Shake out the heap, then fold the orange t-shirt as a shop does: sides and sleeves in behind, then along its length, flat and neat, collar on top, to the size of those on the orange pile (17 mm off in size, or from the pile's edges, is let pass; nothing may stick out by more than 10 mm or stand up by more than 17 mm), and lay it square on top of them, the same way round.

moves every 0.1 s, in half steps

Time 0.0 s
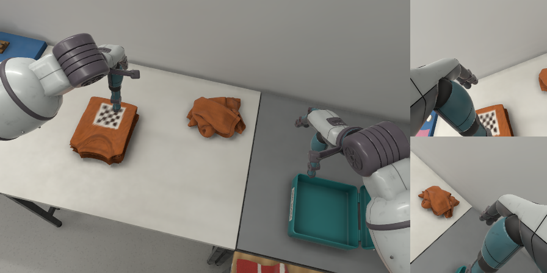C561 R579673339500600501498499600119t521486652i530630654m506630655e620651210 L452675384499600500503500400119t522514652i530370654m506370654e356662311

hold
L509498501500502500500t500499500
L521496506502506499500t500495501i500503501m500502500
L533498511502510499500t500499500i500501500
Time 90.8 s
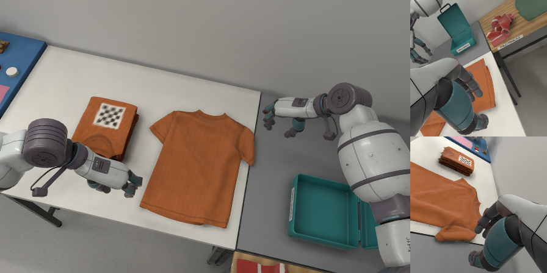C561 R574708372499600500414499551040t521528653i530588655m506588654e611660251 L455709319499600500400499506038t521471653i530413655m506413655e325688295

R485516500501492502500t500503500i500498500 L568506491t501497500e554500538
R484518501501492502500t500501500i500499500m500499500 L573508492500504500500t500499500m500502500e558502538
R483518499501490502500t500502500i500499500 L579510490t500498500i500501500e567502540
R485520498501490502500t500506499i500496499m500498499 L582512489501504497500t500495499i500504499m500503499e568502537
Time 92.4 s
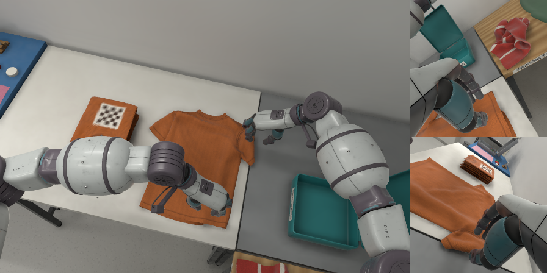C561 R562725372494600502405494530032t521532653i530584655m506584654e609665258 L517723311499600500402499518028t521466653i530418654m506417654e381691318

R494522500501496502500 L551532490
R494522500501496502500 L548536491502502499500
R492518500501496504500 L543534491502504499500
R494516500 L539530492
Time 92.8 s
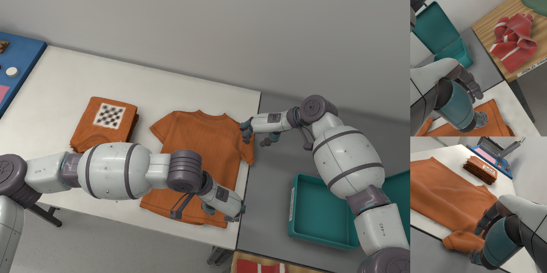C561 R560729372492600502404492527032t521532653i530584655m506584654e608667259 L527729309499600500402499520028t521466653i530418654m506417654e391694318

R496516499501498502500 L532524494499502498500
R496510499 L524518497
R498506501 L512510498
hold
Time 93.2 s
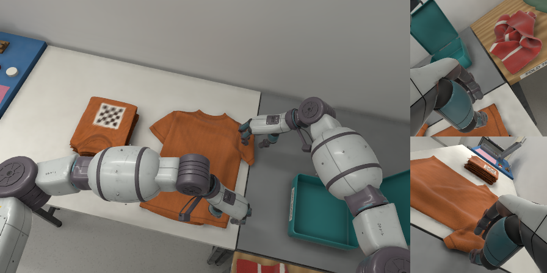C561 R559732372491600502404491526032t521532653i530584655m506584654e608668259 L532734308500600500402500521028t521466653i530418654m506417654e396697318

hold
hold
R500508500 L500508500
R500516500 L500516500
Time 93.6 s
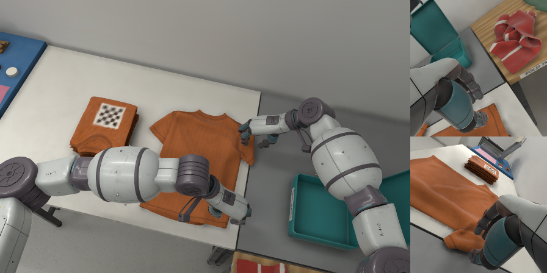C561 R559732372492600502404491526032t521532653i530584655m506584654e608668259 L532734308500600500402500521028t521466653i530418654m506417654e396698318

R500522500 L502522499
R500524500 L502522499
R500526500 L502522499e500504500
R498526501 L500522500
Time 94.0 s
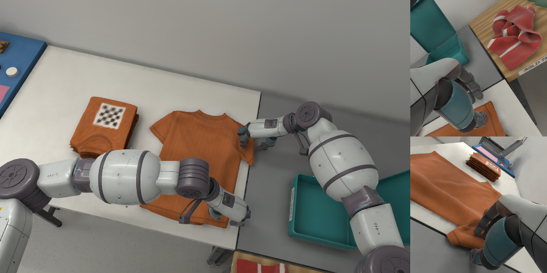C561 R559738372491600502404491526032t521532653i530584655m506584654e608669260 L532739308500600500402500521028t521466653i530418654m506417654e396700318

R498520501 L500520500
R498514501t500501500i500497500m500498500 L500514500t500499500m500501500
Rt500502500m500499500 L501506502t500499500i500498500m500499500
R500510500t500507499i500495499m500498500 L499502503t500495499i500501500m500501500
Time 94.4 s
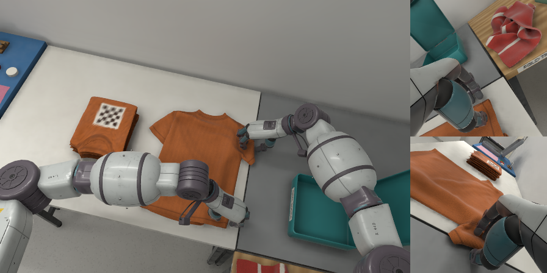C561 R559740372492600502404491526030t521532653i530582655m506583654e608670260 L532742308500600500402500521028t521465653i530417654m506417654e396701317

R498510501t501515497i500491498m500496499 Lt500499500i500499500
Rt501516496i500491497m500495498 L496502501t500497500i500503500m500504500
R496508501t502519495i500488497m500493498 Lt500497501i500503501m500504501
Rt502516494i500489496m500493498 L496500501i500504500m500504500
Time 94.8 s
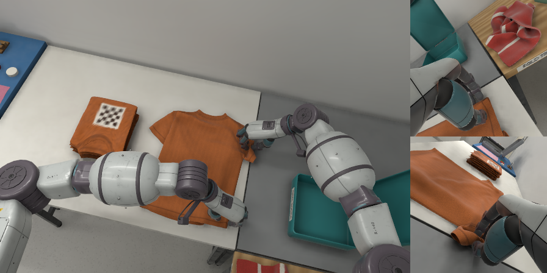C561 R558741373492600502404491526003t523550649i530571652m506576652e608670260 L531742308500600500402500521021t521461653i530420655m506421655e395701317

Rt501512496i500491497 Lt500497500i500504500m500505500
R500504500t501511496i499491497m500496499 L498502501t500495500i500505500m500505500
L498502501m500505500
R498504501t501512496i499489497m500497500 L496500501t500496500i500505500m500505500
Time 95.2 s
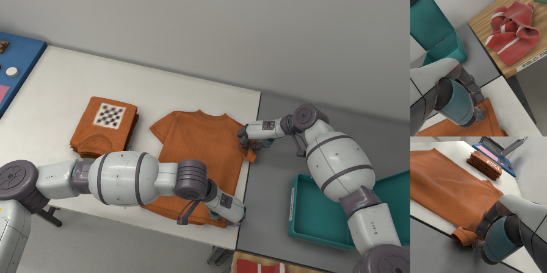C561 R558741373491600503404491526000t523551649i529571652m506572651e607670260 L531742308500600500402500521012t521458653i530425655m506426655e395701317

Rm500497500 Lt500498500m500501500
R498506501t501513496m500496500 L499502503t501490497i500507498m500503499
R498506501t502514495i500487496m500496499 L499502503t502480493i500512496m500506497
R498506501 L496502501t503475490i500515494m500509496
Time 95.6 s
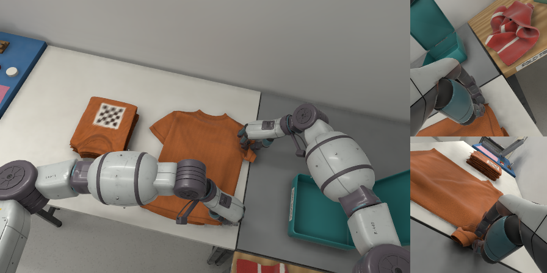C561 R558741373491600503404491526000t523551650i529571653m506569652e607670261 L530742308500600500402500521000t522448651i530431653m506432653e394702317

Rt502515494m501496499 L498500501t502481492
Ri500486495
Rt501516494
Rm500497499 Lt503483493i499512495
Rt501517494 Lm501504499
Ri499486495
Rm500497499 Lt503483493
Rt501517493i499485494m500496499 Li499513495
hold
Rt502518493 Lt503482493
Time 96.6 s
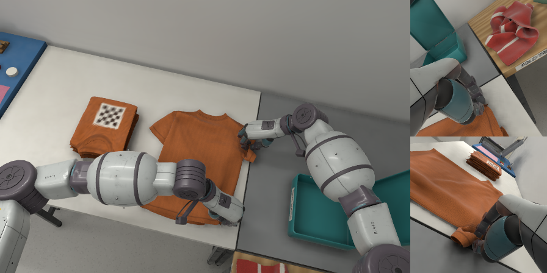C561 R558740373491600503404491526000t523551651i529570654m506567652e607670261 L530742308500600500402500521000t521446651i531432653m506434653e394702317

Lm500504498
R500506500i500484494
R496498501 L499496503m500505498
R492490502 L497492503
R488480502m500496499 L494488502i499514495
R486472502 L494484500
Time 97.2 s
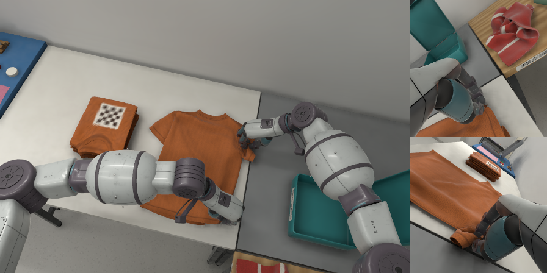C561 R556738373491600502404491526000t523551651i529570654m506566652e607669261 L530740309500600500402500521000t521446651i531433653m506434653e393701317

R484470503t501519493 L494484500t503481492
R482472503i500483494e497500505 L494486502m501505498
R480476504499500498500e496496508 L492488502
R479480507499500496500t501519492m500496498 L490490503499500498500
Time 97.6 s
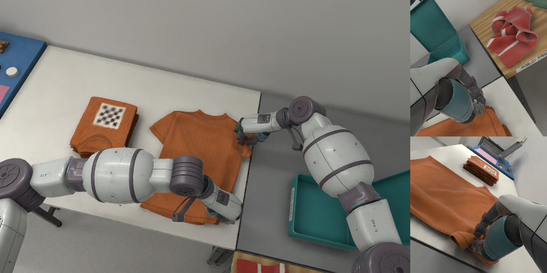C561 R552732374492600502404492526000t523551651i531570655m506566653e607668262 L528737309500600500402500521000t521446651i531434654m506434653e392699318

R473476508498500492500t502520492i498482493 L487490504499500496500
R469478508497500490500 L484490503498500494500m500506497
R465478509496500487500 L482490503498500492500
R464484507495500485500i500482493m501496498 L482492503498500492500
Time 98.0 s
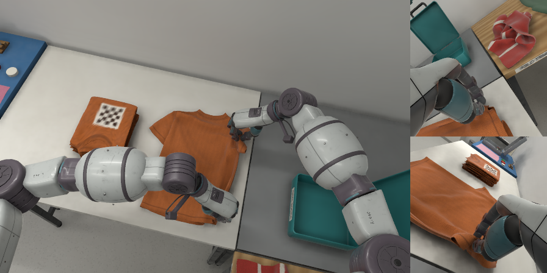C561 R546728375499600500404499526000t522551652i529570655m505565652e604663266 L525735310505600499402505521000t521446651i531434654m506435653e387701317

R465486509498500486500 L483496505500500492500
R467492508498500486500 L483498505499500490500
R467498508495500485500 L484500503497500490500
R464506507495500485500 L483502505497500490500
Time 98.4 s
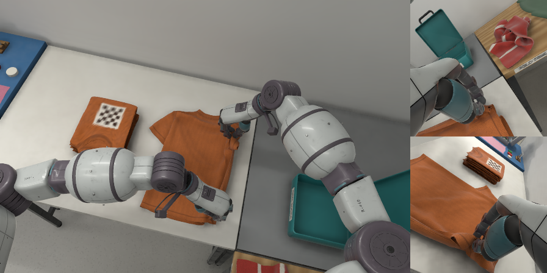C561 R540726377509600498404509526000t522551652i530570655m506565652e599658272 L522734310511599498403511521000t521446651i531434654m506435653e381705315

R463512509495498485500 L483504505496500489500
R463516509497498482500 L483506505496500489500e465524488
R461520510497500482500 L483506505498500486500e464524486
R463522507497500482500 L482508503498500486500
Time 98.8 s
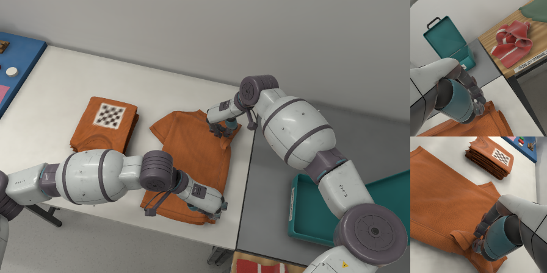C561 R532729379523597494406524525000t522551652i530570655m506565652e592654279 L518735311520598496404521520000t521446651i531434654m506435653e374710313

R466522506495500483500 L482508503496500489500
R469520508495500485500 L485508505496500489500
R473518506498500486500 L489506504497500490500
R478512505499500490500 L492506500498500492500
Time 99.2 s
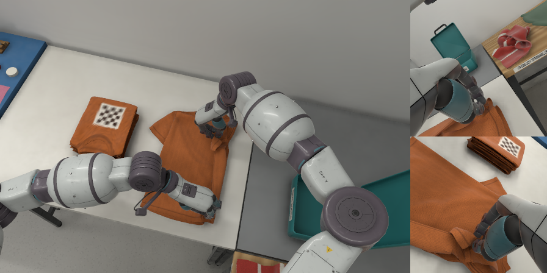C561 R525734380534594491410535524000t522551652i530570655m506565652e584652286 L515737312528596494406529520000t521446651i531434654m506435653e368716309

R490506503 L496502501
R498502501 L498502501
R500500500500500500500
hold
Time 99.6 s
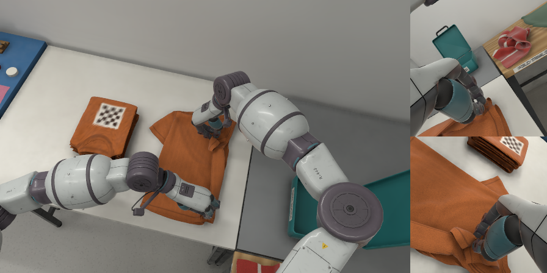C561 R524734380536593490410537524000t522551652i530570655m506565652e583651288 L515737312530595493407531519000t521446651i531434654m506434653e367718308

L500500500
hold
hold
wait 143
R498502501 L498500501
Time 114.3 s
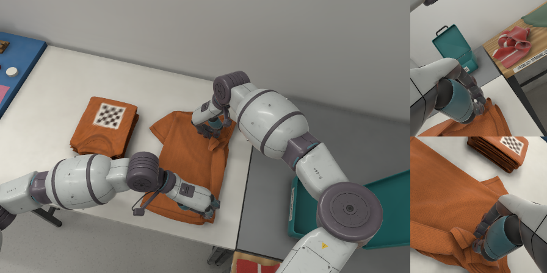C561 R524734381536593490410537524000t522551652i530570655m506565652e582651288 L515737312530595493407531519000t521446651i531434654m506434653e367718308

R494502500499500498500 L494502500
R492504500 L490504501501500497500
R490504501499500498500 L488504502
R490504501499500496500 L488502502499500498500
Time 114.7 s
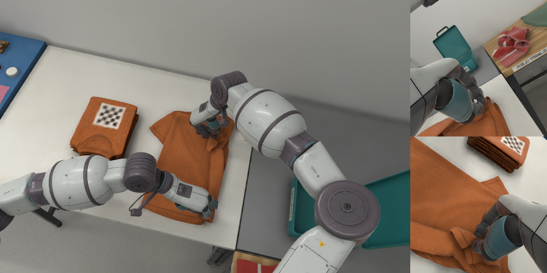C561 R523735381537592490411538524000t522551652i530570655m506565652e581651289 L513737312531595494407532520000t521446651i531434654m506434653e365719307

R490504501 L488502502
R490504503499500498500 L488504502499500498500
R490504503499500498500 L487504500
R490504501499500496500 L489504499499500498500
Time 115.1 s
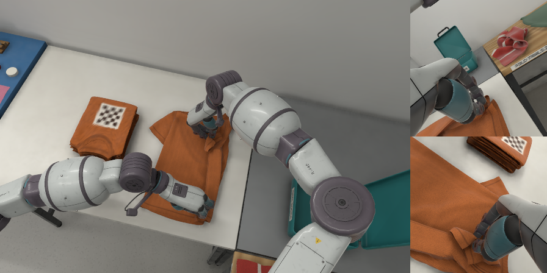C561 R520736381539591489412540524000t522551652i530570655m506565652e579650291 L511738312532594493408533520000t521446651i531434654m506434653e362720306

R490504501 L490502501
R492504500499500498500 L492502500
R494504502 L494502500499500498500
hold
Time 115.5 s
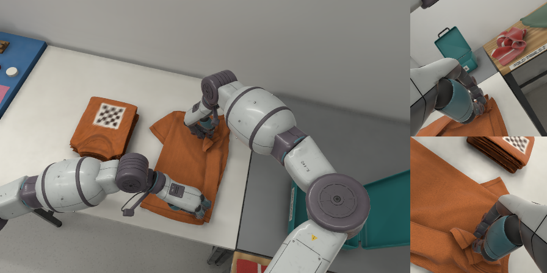C561 R519737381541591489412542524000t522551652i530570655m506565652e577650292 L509739312533594493408534519000t521446651i531434654m506434653e360721305

L498500501
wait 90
Rt502518493i500484494m500497499 Lt503484493i498511495m500504498
Rt500508497i500492497m500501500 Lt501494498i498504498m500500499
Rt499497501i500499499m500505502 Lt501505501i499497500m500496501
Rt499494501i499502500m500506502 Lt501509502i500496501m500495501
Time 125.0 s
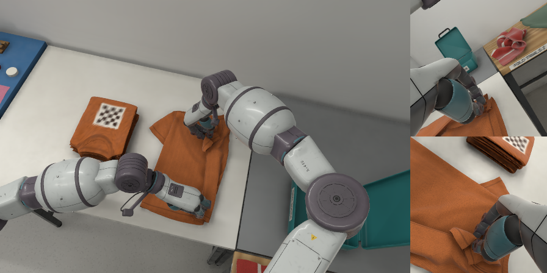C561 R519737381540591489412542524000t522550652i530570655m506567653e577650292 L509739312534594493408534519000t520447651i530432654m506433653e360721305

Rt499493502m500506502 Lt501510502i500496501m500495501
Ri500501500m500502501 Lt500506502m500498501
R498498501t500495500i500503500m500504500 Lt500505500i500496500m500496500
Rt500498500i500503500 L498500501m500497500
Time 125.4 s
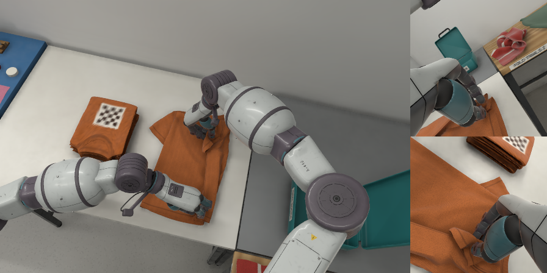C561 R519737381540591489412542524008t521544654i530571654m506572655e577650292 L509739312534594493408534519008t521456653i530428655m506428654e360721305

Lt500502500
Rm499500500
Rt500497500i500503500m500503500 Lt500503500i500497500m500497500
R498500501t500500499i500501500m500499500 L498500501t500501500i500499500m500499500
Rt500497500i500503500m500503500 Lt500503500i500496500m500496500
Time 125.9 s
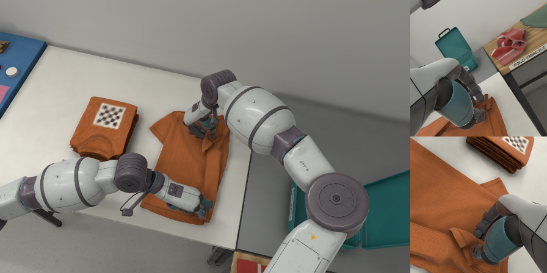C561 R518736381540591489412542524015t521541653i530575655m506575654e577650292 L508739313534594493408534519015t521460653i530425654m506424654e359721304

R497498499t500499500i500501500m500501500 L498498501t500501500i500499500m500499500
R497494499t500496500i500503500m500504500 L498494501501500502500t500504500i500496500m500496500
R498488501501500502500t500498500i500501500m500501500 L496488501t500501500i500499500m500499500
R498480501502500506500t500497500i500503500m500503500e510504493 L496480501502500506500t500504500i500496500m500497500
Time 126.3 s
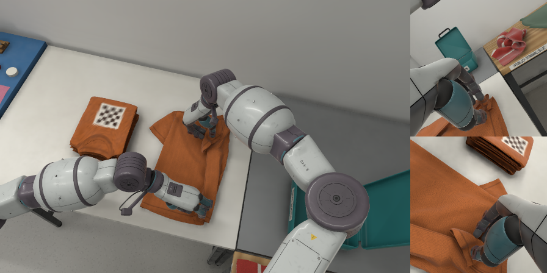C561 R518736381540591489412542524019t521538653i530578655m506578654e577649292 L508738313533594493408534519021t521462653i530422654m506421654e359720305

R500474500502500508500i500501500m500501500 L494474502500500508500t500501500i500499500m500499500e503464516
R502470499502500508500t500496500i500503500m500504500 L496470499501500510500t500503500i500498500m500497500
R502470499503500510500t501496500i500504500m500504500 L492474500503500510500
R502474499503500510500 L486480502503500510500
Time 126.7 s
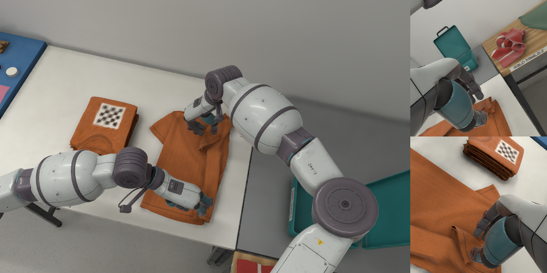C561 R518729381534593491410535524027t521534653i530581655m506582654e580649289 L506732313527596495406527520026t521465653i530419654m506418654e360713308

R504478501503500510500 L481484506501500510500
R508478500502502512500t500499500 L473488508501500510500
R514480498502502514500 L463490509501502510500
R518480498504502513500 L454490512501502510500
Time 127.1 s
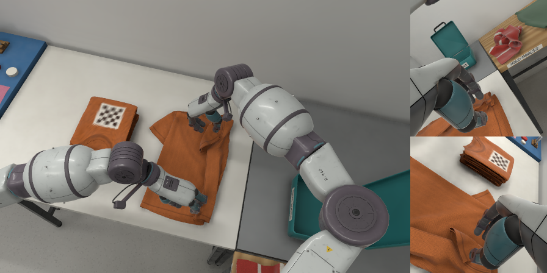C561 R519724381526596493407527526030t522533653i530583655m506583654e584650286 L500729315520598496404520521027t521466653i530419654m506418654e357708309

R518480498505502515500 L446492515502500512500e465470494
R520482498505502515500 L442494514502500512500
R522484497503502516500 L438494517504500511500
R524482497503504516500 L438494517502500512500
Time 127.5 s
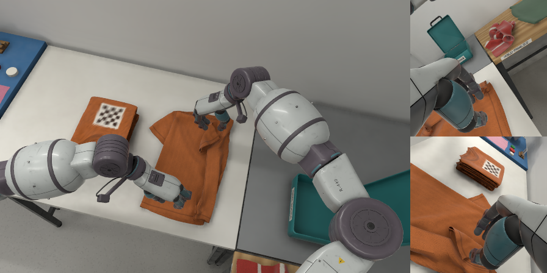C561 R522721381516599496405517528030t522533653i530583655m506583654e591653280 L489727317513599498403513521027t521466653i530419654m506418654e349702307

R525484499505504515500 L440494517502500512500
R523486499504502513500 L444494515502500512500e467474489
R520488498504502511500 L448496514502500512500e467474489
R516490497503502510500 L454496512501500510500
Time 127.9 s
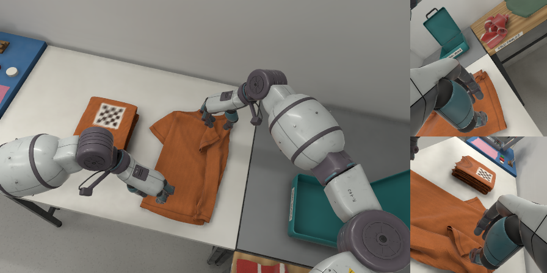C561 R527717381505600499405505530030t522533653i530583655m506583654e596656275 L474726321504600500402504521027t521466653i530419654m506418654e342698304

R512492498503502510500 L463498509
R508494500 L477496507501500504500
R504498501 L490500503
hold
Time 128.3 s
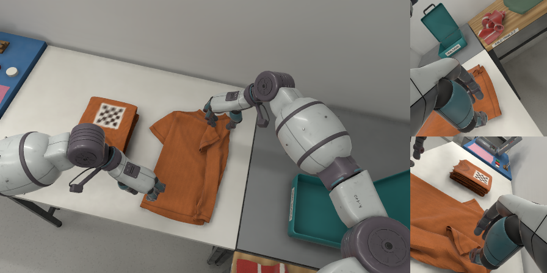C561 R529716381501600500405500531030t522533653i530583655m506583654e598657273 L468725323501600500402500521027t521466653i530419654m506418654e338696302

R500500500
hold
R500504500501500504500t500499500i500501500m500501500
R499510498503500510500
